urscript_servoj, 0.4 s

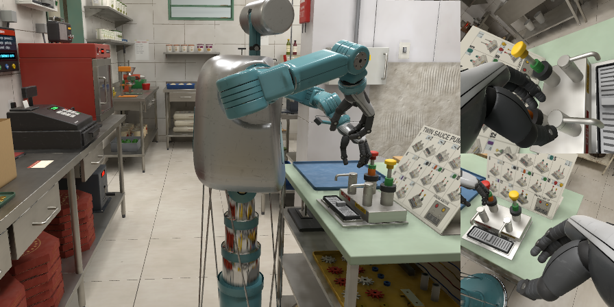R joints 96 107 -73 134 -63 77 -145, 258 -323 334, -35 43 -83, 94 13 -33, 40, tips 15 19 125, 21 74 125, 4 74 125. L joints 76 29 -90 122 42 -66 55, 390 -7 162, 1 -3 -100, -72 69 -3, 38, tips 16 -20 124, 24 -73 125, 6 -73 125. Torso joints 403. Base. Camera -53 -1414 529, 1 97 -23, 100 -1 0
servoj([1.6789, 1.8710, -1.2766, 2.3401, -1.0955, 1.3463, -2.5369]) # right
rq_move(148) # right
set_thumb([0.015, 0.019, 0.125]) # right
set_index([0.021, 0.074, 0.125]) # right
set_middle([0.004, 0.074, 0.125]) # right
servoj([1.3218, 0.5037, -1.5664, 2.1207, 0.7315, -1.1557, 0.9623]) # left
rq_move(154) # left
set_thumb([0.016, -0.020, 0.124]) # left
set_index([0.024, -0.073, 0.125]) # left
set_middle([0.006, -0.073, 0.125]) # left
set_torso([0.403])
set_base([0.000, 0.000, 0.0000])

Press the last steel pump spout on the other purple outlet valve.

servoj([1.6788, 1.8707, -1.2765, 2.3416, -1.0964, 1.3457, -2.5354]) # right
set_middle([0.004, 0.074, 0.124]) # right
servoj([1.4796, 0.6559, -1.4619, 2.2746, 0.9755, -1.2227, 0.9128]) # left
rq_move(105) # left
set_thumb([0.016, -0.010, 0.124]) # left
set_index([0.024, -0.084, 0.125]) # left
set_middle([0.006, -0.085, 0.125]) # left
set_base([0.000, 0.000, -0.0001])
